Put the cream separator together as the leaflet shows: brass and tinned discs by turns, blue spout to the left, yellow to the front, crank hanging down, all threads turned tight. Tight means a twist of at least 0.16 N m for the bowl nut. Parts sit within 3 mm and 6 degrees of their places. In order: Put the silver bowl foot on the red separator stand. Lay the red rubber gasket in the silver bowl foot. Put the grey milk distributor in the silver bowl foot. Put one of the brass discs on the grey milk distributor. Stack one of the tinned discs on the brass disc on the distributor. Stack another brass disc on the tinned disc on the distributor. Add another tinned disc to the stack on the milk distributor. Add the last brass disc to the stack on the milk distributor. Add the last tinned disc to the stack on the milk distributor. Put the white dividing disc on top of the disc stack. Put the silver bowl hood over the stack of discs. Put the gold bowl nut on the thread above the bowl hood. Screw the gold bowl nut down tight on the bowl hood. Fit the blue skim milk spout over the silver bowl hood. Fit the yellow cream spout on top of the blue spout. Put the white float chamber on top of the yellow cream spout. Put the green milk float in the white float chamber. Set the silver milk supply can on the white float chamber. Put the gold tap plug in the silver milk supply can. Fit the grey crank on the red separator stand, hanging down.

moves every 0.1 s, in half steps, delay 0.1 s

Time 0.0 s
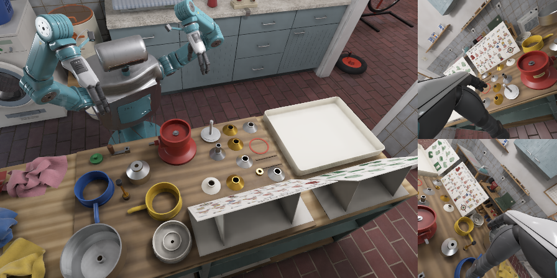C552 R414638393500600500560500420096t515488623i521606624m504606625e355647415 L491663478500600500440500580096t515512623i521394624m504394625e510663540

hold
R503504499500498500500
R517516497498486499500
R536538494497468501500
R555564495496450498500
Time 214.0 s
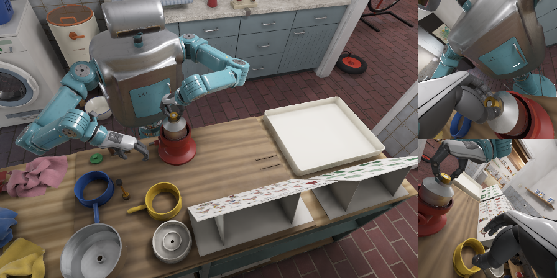C552 R440680366517599499598483493058t515511624i524583625m506584626e351677380 L470680417500600500587500451024t521473624i524435625m506434625e532653454

hold
Lt492477492i498510497
Lt491476492i498511497m500512495
Lt495486496i499506498m500507497
Lt500499500i500501500m500501500
Lt500501500i500499500m500499500
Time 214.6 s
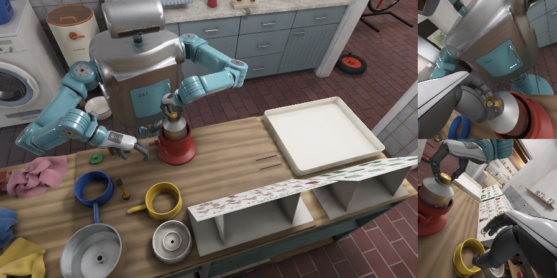C552 R440680366517599499598483493058t515511624i524583625m506584626e351677380 L470680417500600500585500448024t521473624i524434625m505434625e531653453

Lt500501500i500498500m500498500
L500502500t499501500i500497500m500497500
Lt499502500i500497500m500497500
Li501496500
Li501496500
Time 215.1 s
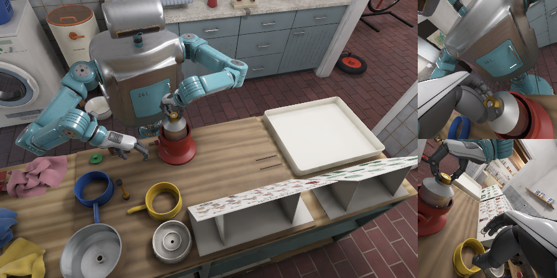C552 R440680366517599499598483493058t515511624i524583625m506584626e351677380 L469680417500600500585500447029t522476624i524432625m505431625e530653453

Lm500499500
Li500499500
Li500501500m501498500
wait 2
Lt493496500i499503501m500503501
hold
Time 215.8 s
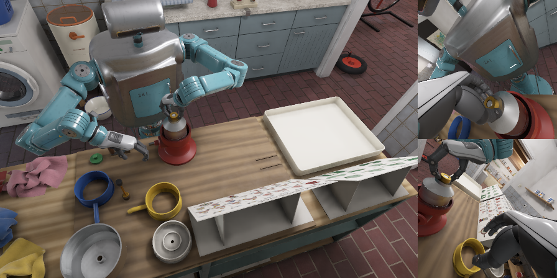C552 R440680366517599499598483493058t515511624i524583625m506584626e351677380 L469680417500600500585500447033t522477624i524430625m506429624e530653453

Lt495499500i500504500m500504501
Lt498501500m500505500
Li500501500m500505500
Lt499498500i499501500m500501500
Lt500492498i499503499m500501499
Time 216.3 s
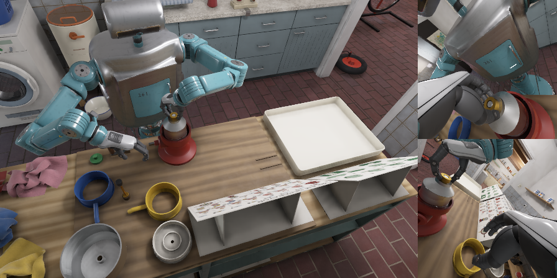C552 R440680366517599499598483493058t515511624i524583625m506584626e351677380 L469680417500600500585500447028t516476624i524432626m506433625e531653453

Lt501487497i499506498m500503498
Lt501485496i499508498m500505498
Lm500506498
L500502500500490500500
L500502500500470500500e523494522
L500502500500464500500t500493499i499505499m500503499
L501502498500478500500t501499500i499500500m500501500
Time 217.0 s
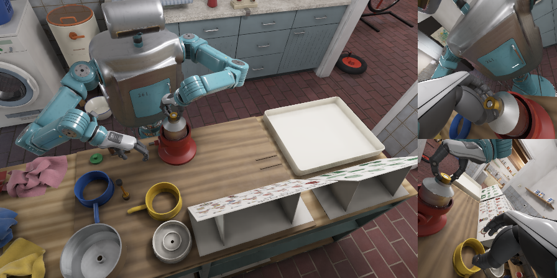C552 R440680366517599499598483493058t515511624i524583625m506584626e351677380 L469680417500600500587500452027t515475624i524432626m506434625e532653455

L501502498500492500500t501501500i500496500m500499500
Lt501502500i500495500m500499500
L500502500t500502500i500496500m500498500
Lt500503500i500496501m500497500
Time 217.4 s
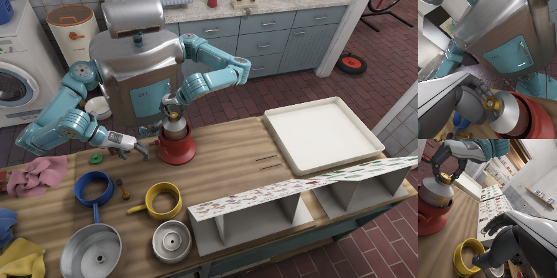C552 R440680366517598499598483493058t515511624i524583625m506584626e351677380 L469680417500600500593500464030t516477624i524431625m507432625e534653457

Lt500502500m500496500
hold
L500500500
Lm500498501
Lm500498501
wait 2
L500502500499454497500
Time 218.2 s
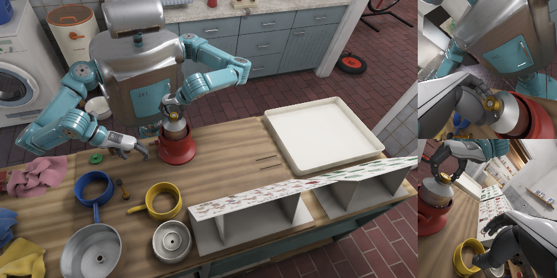C552 R440680366517599499598483493058t515511624i524583625m506584626e351677380 L469680417500600500593500464036t515479624i524427626m507429625e534653457

L500502500501416498500t500497500i500505499m500501500
L502500501499434502500t500495500i500507499m500504500e538488546
L502500501499474502500
Lt500496500i501500500m500504500
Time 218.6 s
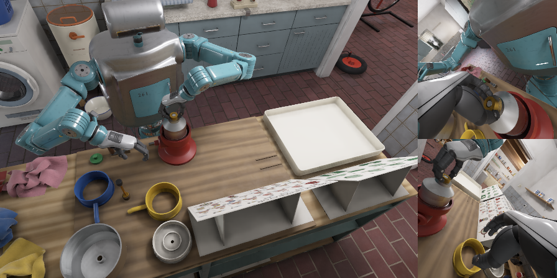C552 R440680366517598499598483493058t515511624i524583625m506584626e351677380 L469680418500600500600500502031t516477624i524431625m507430625e541651464

Lt500501500i500498500m500504500
L500502500t500494499i499503500m500502500
Lt501480495i498510498m499508497
Lt503469488i498516495m499513494
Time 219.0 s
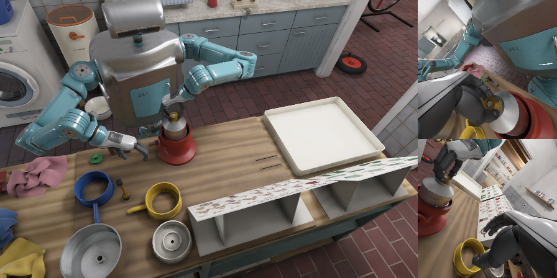C552 R440680366517599499598483493058t515511624i524583625m506584626e351677380 L469680417500600500600500504027t516475624i523433625m507432625e541651464

Lt503467487i498516495m499515493
Lt503467486m499516493
Li498516495
Lt503468487
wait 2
L501502498500544500500
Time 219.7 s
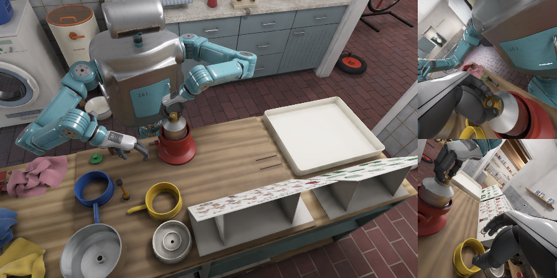C552 R440680366517599499598483493058t515511624i524583625m506584626e351677380 L469680417500600500600500504024t516472624i524434625m505433625e541651464

L501502498500582500500
L498502499500568500500e459506455
Lt499468487i498517494m501514494
hold
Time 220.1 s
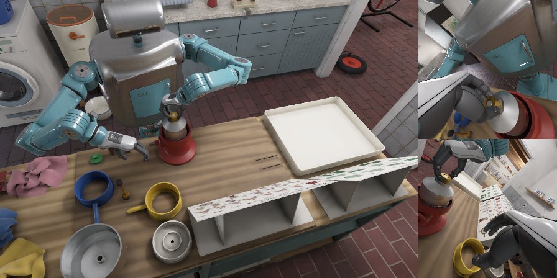C552 R440680366517599499598483493058t515511624i524583625m506584626e351677380 L470680417500600500594500465023t521472624i524434625m505435624e535653457

hold
Lt495468487
L500500500500510500500
L500500500500524500500
L498500499500528500500
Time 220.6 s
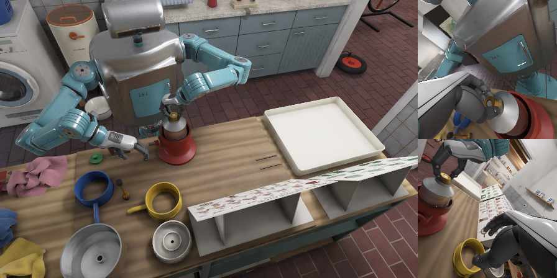C552 R440680366517599499598483493058t515511624i524583625m506584626e351677380 L470680417500600500593500463023t520472624i524435625m506434624e534652456

Lt493469487i498515495
hold
hold
Lt495484495i499507498m500507497
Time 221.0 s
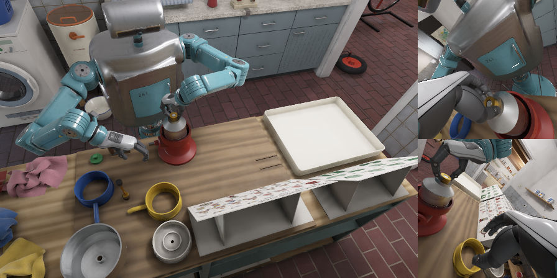C552 R440680366517599499598483493058t515511624i524583625m506584626e351677380 L470680417500600500588500453022t521472624i524435625m506434624e532653454

Lt501500500i499500500m500501500
Lt500501500i500499500m500499500
Lt499501500i500498500m500498500
Lt499501500i500498500m500498500
Lt499502500i500497500m500497500
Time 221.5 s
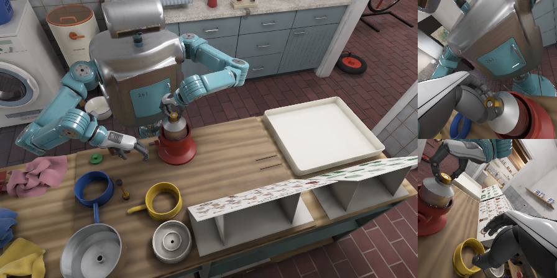C552 R440680366517599499598483493058t515511624i524583625m506584626e351677380 L469680417500600500588500452026t523474624i524433625m505432625e532653454

Lt498504500i500497500m500496500
Li500499500m500498500
Lm500501500
Lt498501500i500499500m501500500
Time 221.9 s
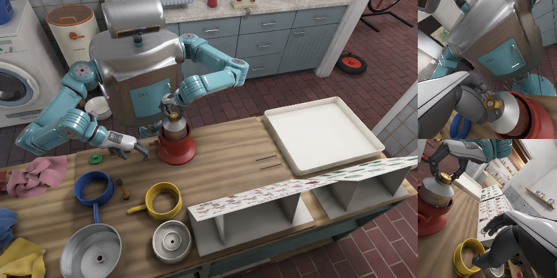C552 R440680366517599499598483493058t515511624i524583625m506584626e351677380 L469680417500600500588500452032t521477624i524431625m505429625e532653454

Lt496500500i500498500
Lt496500500
Lt496500500
Lt497498500i500501500m500502500
Lt498496500i500504500m500504500
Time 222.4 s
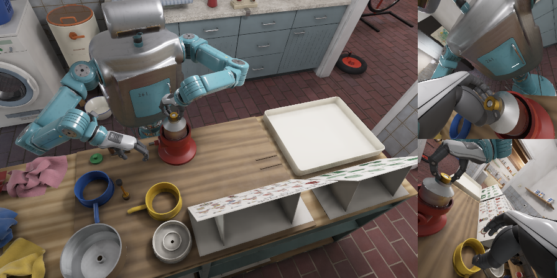C552 R440680366517599499598483493058t515511624i524583625m506584626e351677380 L469680417500600500588500452034t516478624i524429625m506429625e532653454

hold
Lt500499500i500504500m500504500
Lt500501500i500499500m500504500
Lt500499500i500499500m500499500
Lt501494499i500501500m500501499
Lt501488498i499505499m500503499
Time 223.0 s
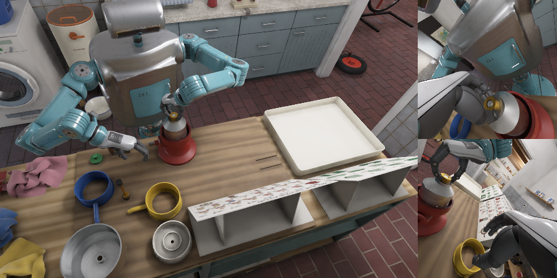C552 R440680366517599499598483493058t515511624i524583625m506584626e351677380 L469680417500600500588500452030t515477624i524431625m506433625e532653454

L500502500500496500500m500505499
L500502500500480500500t500492498i499503499m500504499
L499500502500464500500t500494499i500502500
L499500502500470500500t501498500i500501500m500501500
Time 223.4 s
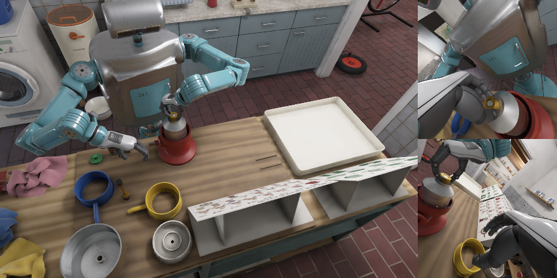C552 R440680366517598499598483493058t515511624i524583625m506584626e351677380 L469680417500600500592500460026t514474624i523433625m506433625e533653455

Lt501500500i500499500m500499500
Lt501501500i500498500m500498500
Lt501502500i500497500m500497500
Lt501502500i500497500m500497500
Lt501502500
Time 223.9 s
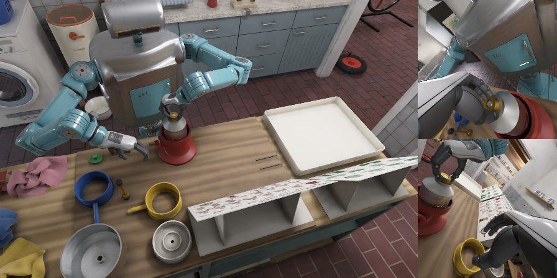C552 R440680366517599499598483493058t515511624i524583625m506584626e351677380 L469680417500600500595500469031t515477624i524431625m507431625e535653457

hold
Lm500499500
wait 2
R487490485500502500500t500507500i500494500m500494500 L500478500
R475486469501504503500t500513500i500489500m500488500 L503456499500498500500e496470500
R461504447502512510500t500513500i500488500m500487500 L509440500500486500500i500499500m500499500e504464511
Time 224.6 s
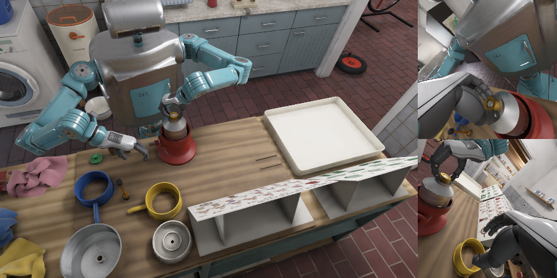C552 R439679365517599499598483493056t515512624i524582625m506583626e350677380 L470679417500600500595500469034t515478624i524429625m507429625e535652457

R454532433503520517500t500503500i500496500m500495500 L520438500501472503500e514466522
R450556431503526521500t500504499i499497499m500497499 L532436502502464505500i500498500e525470536
R448572436503528523500t500501500i500497500m500497500 L541436501500462504500e527470541
R446584451504528524500t500503500i500495500m500496500 L543434502500462504500m500499500e527470546
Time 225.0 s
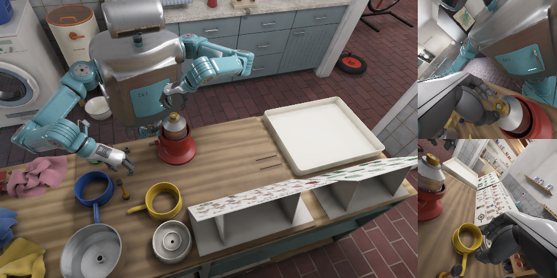C552 R430684352507600500598493480035t515522624i524572625m506572625e347675381 L473666417498600500599502486036t515479624i524428625m507428625e538645462

R443588465505528522500t501500500i500501500m500499500 L546436501500460504500
R439590485508528521500t501508499i500497500m500496499 L548438500500460504500
R437588504508528521500t500502500i500499500m500499500 L550440501500460504500
R437578522509526519500t500503500i500498500m500498500 L552442502497460505500
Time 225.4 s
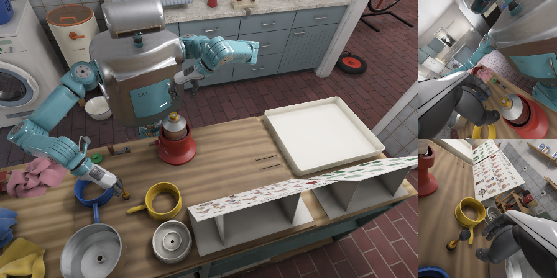C552 R417703345491600504591510461029t516525624i524569625m506568625e341677385 L483653418495600499599505514037t515479624i524427625m507427625e543639471

R444564531509522515500t499498500m500501500 L554442503497460505500
R458548534505512509500 L555444501498462504500e512474545
R472534527 L555446501498462504500e509470544
R486516516 L557448500498460504500
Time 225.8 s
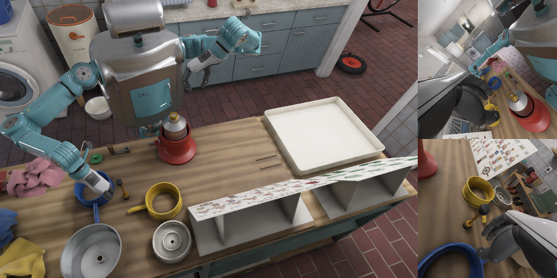C552 R405717350482598512583522448026t515527624i524567625m506567625e332676391 L494640418492600496590509542037t515479624i524427625m507427625e546634480

R495504506502500501500 L560448499498460504500
L560450499497460503500
L560450499497460503500
L562452500497460503500
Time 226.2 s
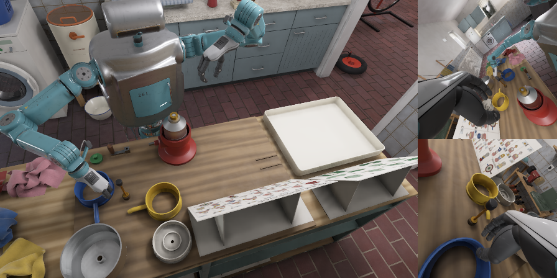C552 R403719352481597512583523448027t515526624i524567625m506568625e330675393 L506629418490599492574512566037t515479624i524427625m507427625e547629487

L562454500497462503500
L558458498496464500500
L554462498496466500500
L542472500497474501500
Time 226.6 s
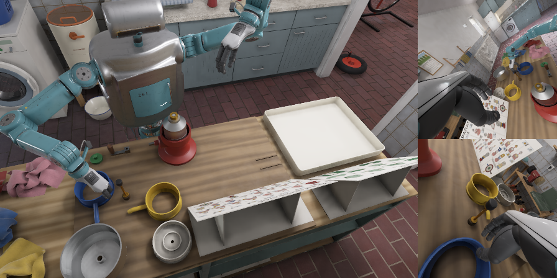C552 R403719352481597512583523448027t515526624i524567625m506568625e330675393 L519620417491599487553516583037t515479624i524427625m507427625e547626492

L530480501497482501500
L518490499
hold
L500500500
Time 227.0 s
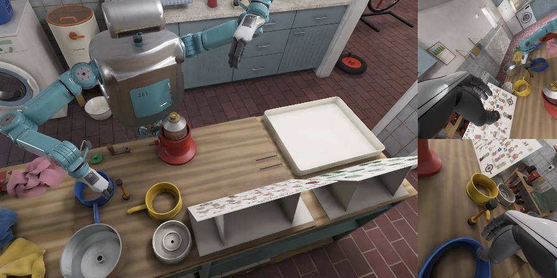C552 R403719352481597512583523448027t515526624i524567625m506568625e330675393 L526615417493598484541518590037t515479624i524427625m507427625e546624494

hold
hold
R501522498
R499542497500502500500
R499546497
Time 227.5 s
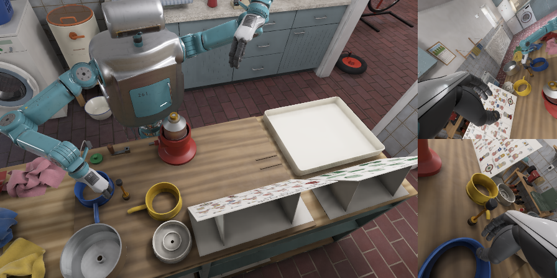C552 R403720352481597512583522448027t515526624i524567625m506568625e330676393 L526615417493598484541518589037t515479624i524427625m507427625e546624494

R501536498
R500520500
hold
hold
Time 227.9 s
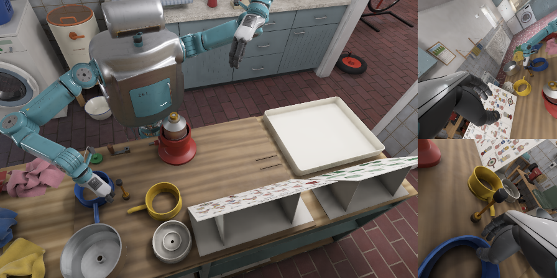C552 R403728352481597513582523448027t515526624i524567625m506568625e330678394 L526615417493598484541518589037t515479624i524427625m507427625e546624494

Rt500502500i500498500m500498500
Rt500504500i500495500m500496500
Rm500496500
Rt500503500i500495500m500496500
Rt500503500i500495500m500496500
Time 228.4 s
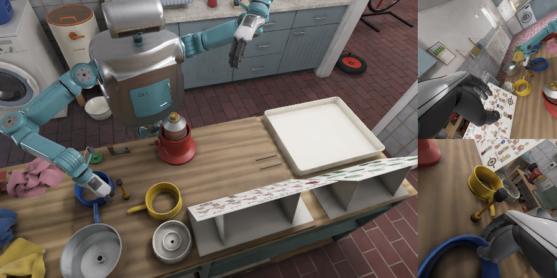C552 R403728352481597512582523448020t515529624i524564625m506564625e330678394 L526615417493598484541518589037t515479624i524427625m507427625e546624494

Ri500495500m500496500
Rt500503500i500495500m500495500
Rt500503500i500495500m500495500
Rt500503500i500495500m500495500
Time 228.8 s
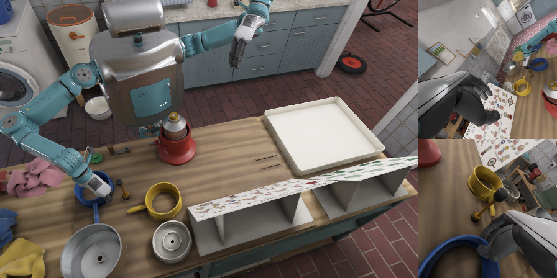C552 R403728352481597512582523448012t515532624i524558625m506559625e330678394 L526615417493598484541518589037t515479624i524427625m507427625e546624494

Rt500503500i500494500m500495500
Rt500503500i500500499m500495500
Rt500504500i500501499m500496500
hold
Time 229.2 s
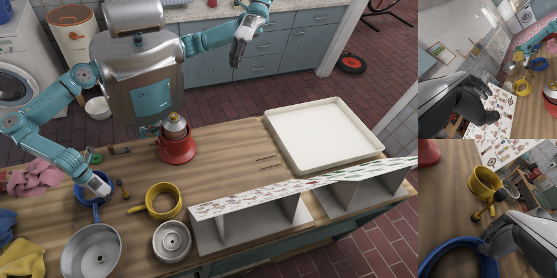C552 R403728352481597512582523448003t515536624i524553626m506553625e330678394 L526615417493598484541518589037t515479624i524427625m507427625e546624494

Rt499500500i499500500
Rt500507498i499496499m500496498
R500502500t501514495i498492498m499493496
Rt502518493i498491497m499491495
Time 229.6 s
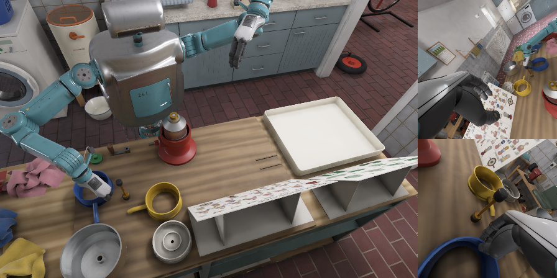C552 R403728352481597512582523448000t515537624i523552625m506551625e330678394 L526615417493598484541518589037t515479624i524427625m507427625e546624494

hold
R500490500t502518493m499491495
R500468500
R500454500
R500454500t502515495i499494498m500493497
